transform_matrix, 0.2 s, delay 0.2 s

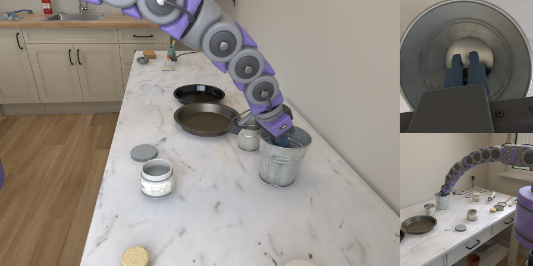R 822 134 92, 45 15 -88, 30 -95 0, 10. Base. Camera 561 -482 487, 7 87 -49, 100 -6 3
matrix: 0.837 0.304 0.455 0.822 0.266 -0.953 0.146 0.134 0.478 -0.001 -0.879 0.092; gripper: 0.010
base: 0.000 0.000 0.000

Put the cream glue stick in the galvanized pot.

matrix: 0.838 0.304 0.453 0.822 0.266 -0.953 0.146 0.134 0.476 -0.002 -0.879 0.088; gripper: 0.025
